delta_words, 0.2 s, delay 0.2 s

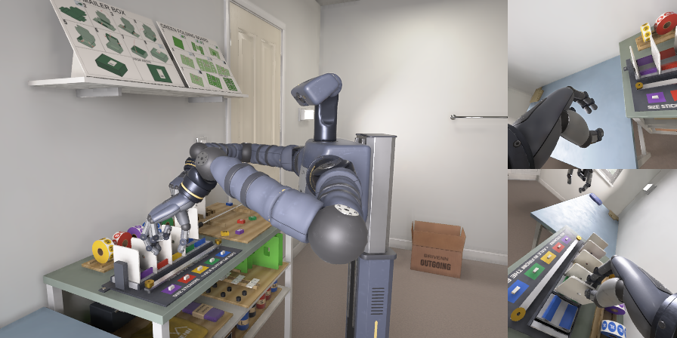R -244 328 1164, -2 100 -5, -45 -6 -89, 0, tips 15 38 124, 24 53 126, 6 53 126, -10 42 56, -22 41 51. L -195 299 735, 0 100 0, 100 0 2, 38, tips 15 -20 124, 24 -73 125, 6 -73 125, -10 -40 66, -22 -39 59. Base. Camera 492, 0 16 99, 100 0 0

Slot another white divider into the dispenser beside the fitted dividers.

R down 3 away 1 tipaway 0 close 1t502511496i498494498m500494497r500500500l500500500 L right 0 open 1t500501500i500500500m500500500r500500500l501500499 B500500500
